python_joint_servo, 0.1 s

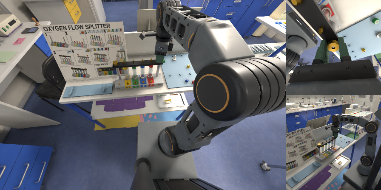R joints -11 1 96 0 83 -65, 433 71 166, 0 0 -100, 97 -25 0, 26. Torso joints 302. Base. Camera 8 166 495, 52 -1 -86, -1 -100 0
arm.servo_j([-0.189, 0.016, 1.677, -0.003, 1.452, -1.127])
arm.gripper.move(0.026)
torso.move(0.302)
base.move(0.000, 0.000, 0.000)

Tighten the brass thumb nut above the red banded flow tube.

arm.servo_j([-0.188, 0.016, 1.676, -0.001, 1.453, -0.604])
arm.gripper.move(0.020)
